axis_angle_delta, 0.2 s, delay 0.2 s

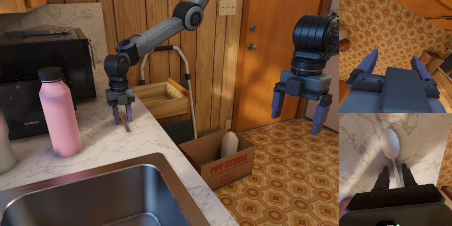R 551 -275 922, 0 0 -100, -98 22 0, 36. L 309 242 1054, 0 0 -100, 0 -100 0, 94. Base. Camera 870 517 1343, -50 -75 -43, -82 57 -2

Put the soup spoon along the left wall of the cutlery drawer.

right position: 0.0 0.1 -0.1; rotation: 0.72 0.66 0.23 0.1; gripper: 0.0
left position: 0.0 0.0 0.0
base: 0.0 0.0 0.0
